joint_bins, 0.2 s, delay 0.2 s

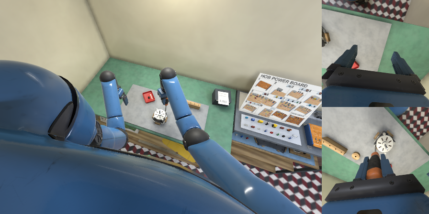R joints -44 40 62 0 -103 -10, 499 184 222, 0 0 -100, -81 59 0, 30. L joints 40 11 99 0 -110 -34, 400 479 166, 0 0 -100, -10 99 0, 94. Torso joints 803. Base. Head 25 60. Camera 89 28 912, 45 21 -87, 43 -90 0

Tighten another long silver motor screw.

128 128 128 127 128 217 66 128 128 128 128 128 128 255 128 128 128 128 128 128
